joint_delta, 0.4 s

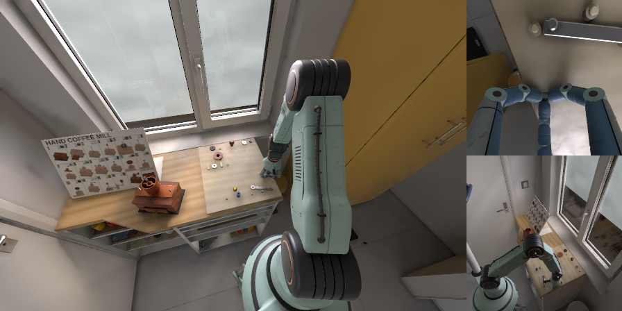R joints 31 40 117 7 19 -69, 359 -226 8, -1 0 -100, 86 51 0, 10, tips 0 -11 133, 12 7 133, -11 7 133. Torso joints 315. Base. Camera 36 173 733, 57 -31 -76, -48 -88 0

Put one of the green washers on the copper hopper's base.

R499492504498505504490t500506494i491494492m509495492 B500500500
